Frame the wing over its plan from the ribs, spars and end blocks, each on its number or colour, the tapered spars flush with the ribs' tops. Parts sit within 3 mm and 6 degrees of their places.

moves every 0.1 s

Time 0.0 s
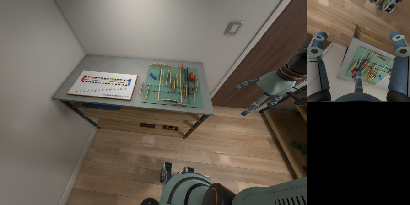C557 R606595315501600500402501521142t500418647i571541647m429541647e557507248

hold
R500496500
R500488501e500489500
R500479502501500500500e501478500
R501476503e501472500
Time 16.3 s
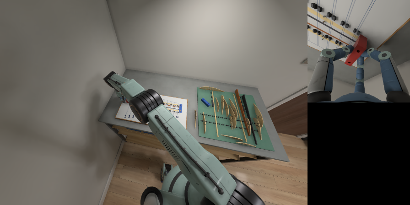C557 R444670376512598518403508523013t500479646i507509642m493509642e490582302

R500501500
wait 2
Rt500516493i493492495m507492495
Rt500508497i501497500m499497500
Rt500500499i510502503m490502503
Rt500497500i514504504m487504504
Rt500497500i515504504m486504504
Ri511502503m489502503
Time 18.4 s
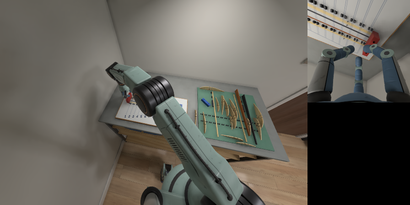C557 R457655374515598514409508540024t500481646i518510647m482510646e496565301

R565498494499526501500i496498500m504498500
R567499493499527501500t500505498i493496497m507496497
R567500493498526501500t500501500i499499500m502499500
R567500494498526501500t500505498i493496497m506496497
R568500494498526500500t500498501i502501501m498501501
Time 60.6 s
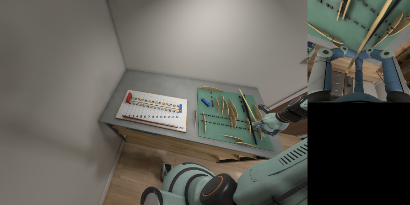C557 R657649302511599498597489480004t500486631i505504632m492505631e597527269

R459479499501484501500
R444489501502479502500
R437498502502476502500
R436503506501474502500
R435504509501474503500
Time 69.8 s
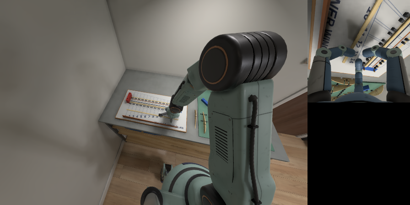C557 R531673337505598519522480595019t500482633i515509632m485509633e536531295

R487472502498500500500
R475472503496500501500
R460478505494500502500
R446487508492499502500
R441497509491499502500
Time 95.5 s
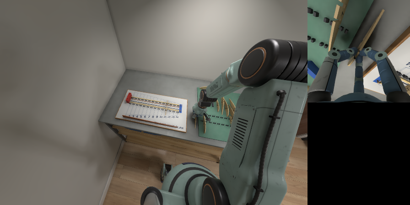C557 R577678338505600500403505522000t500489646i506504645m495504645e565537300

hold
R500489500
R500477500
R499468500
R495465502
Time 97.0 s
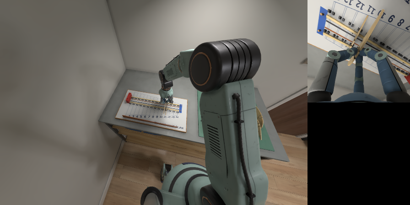C557 R517660361506600499403506522000t500489646i506504645m495504645e533537300

R464513513
R482516507
R494512503
R498505500
hold
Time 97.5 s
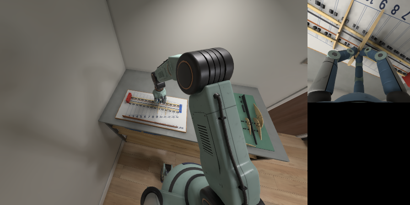C557 R509666363505600499403505522000t500489646i506504645m495504645e527544304

R500501500
hold
hold
R501507500
R501513500
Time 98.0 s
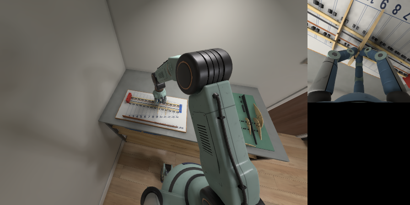C557 R509668363505600500403505522000t500489646i506504645m495504645e526545305

R500513500
R500509500
R500508500
R500507500
R500505500
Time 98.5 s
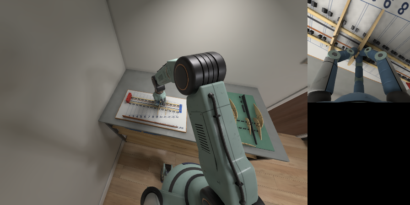C557 R509673363505600500403505522000t500489646i506504645m495504645e526548307

R500504500
hold
hold
hold
Rt500507497i492495495m508495495
Rt500499500i499500500m501500500
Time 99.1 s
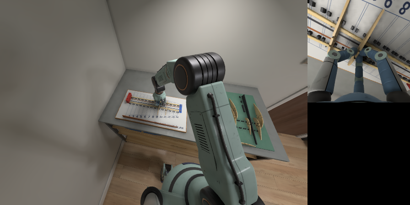C557 R509674363505600500403505522001t500489646i506504645m494504645e526548307

Rt500498500i502501500m498501500
Rt500496500i503502500m497502500
Ri503502499m497502499
hold
Ri504502501m495502501
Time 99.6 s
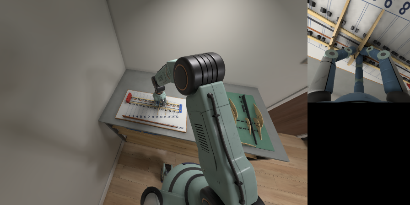C557 R509674363505600500403505522010t500484646i510507644m491507645e526548307

Rt500499500i504502501
Ri504501501m496501501
Ri503501501m497501501
hold
hold
R500489500
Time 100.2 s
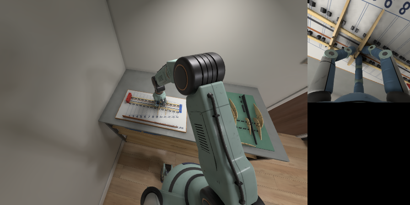C557 R509674363505600500403505522017t500484646i514508646m486508646e526548307

R501478500
R505471500t500499500
R513472500t500498500i501501500m499501500
R533481500
R552492500
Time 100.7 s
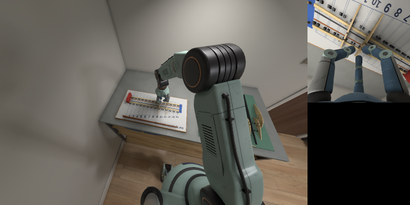C557 R516661363505600500403505522019t500482646i515509646m485509646e531540302

R563498500m499500500
R566500500
R567500499
R568500499
R566500500
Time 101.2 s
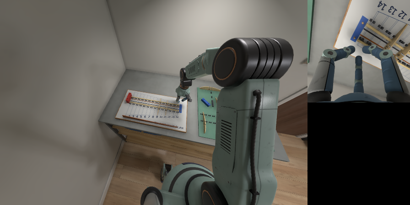C557 R552661363505600500402505522020t500482646i515509646m484509646e549536301

R567500500
R567500499
R567500499
R566500500
R566501500
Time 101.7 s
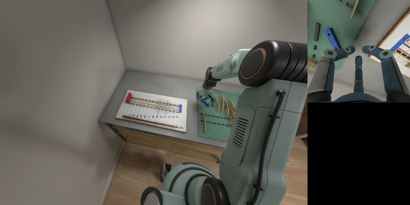C557 R588661362505600499403505522020t500482646i515509646m484509646e568539301

R567500500
R566501499
R562504500
R555508500500499499500
R537513500
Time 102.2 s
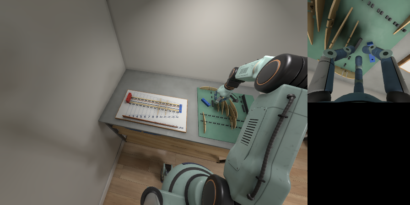C557 R623662361505600499402505521020t500482646i515509646m484509646e585548301

R519517500500500499500
R506512500
R501504500
hold
hold
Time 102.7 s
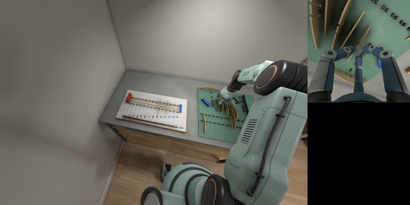C557 R628667361506600499402506521020t500482646i515509646m484509646e589552302

R500506500
R500513500
R500515500
R500513500
R499513500
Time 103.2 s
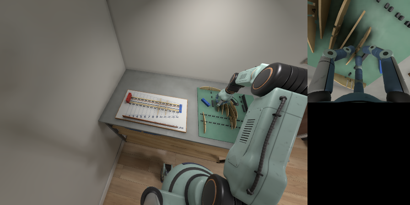C557 R628673361506600499402506521020t500482646i515509646m484509646e589556303

R500511500
R500506500
R500502500
hold
Rt500504500i497498500m504498500
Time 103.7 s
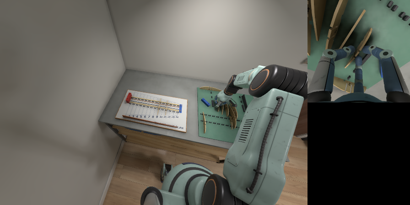C557 R628676361506600499402506521020t500482646i515509646m484509646e590558304

hold
Rt500504500i497498500m504498500
Rt500504500i497498500m504497500
Rt500504500i497498500m504497500
Rt500504500i497498500m504497500
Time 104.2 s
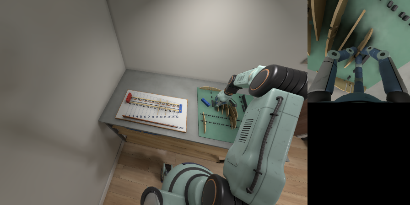C557 R628676361506600499402506521008t500488647i511507646m490506647e590558304

Rt500499500i496498500m503499500
Rt500499500i496497500m500500499
Ri498498500
Rt500508497i495496497m508495496
Rt500514494i489493492m515491492
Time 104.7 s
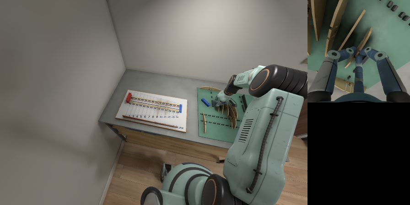C557 R628676361506600499402506521003t500488646i507505646m493505646e590557304

Rt500517491i484490488m519489488
Rm516489488
Ri484490488m515488489
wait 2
R500489500
R500477500
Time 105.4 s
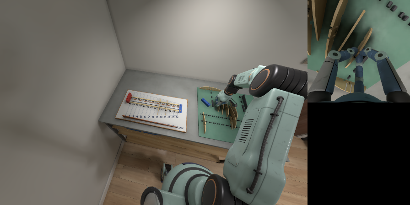C557 R628674361506600499402506521000t500490646i506504645m495504645e589556304

R497468500500503500500
R492467500500507500500
R479474500500517500500
R467484500500527500500m514487489
R460493500499532500500
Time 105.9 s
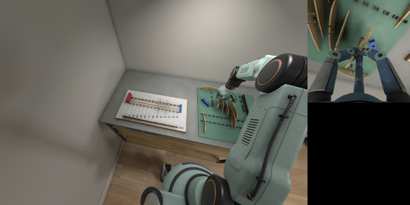C557 R619660361506600498411506544000t500490646i506504645m495504645e583546300

R459498500499533501500
R459500500500534501500t500515492m516489488
R459500500500535500500
R459500499500535500500
R460500499500534501500
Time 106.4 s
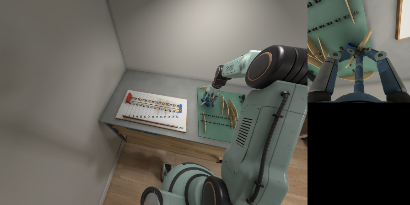C557 R597659361504600495455506589000t500490646i506504645m495504645e572541301

R460500500500534501500
R459500500500534501500
R459500500500534501500
R459500499499534501500
R459500499499534500500
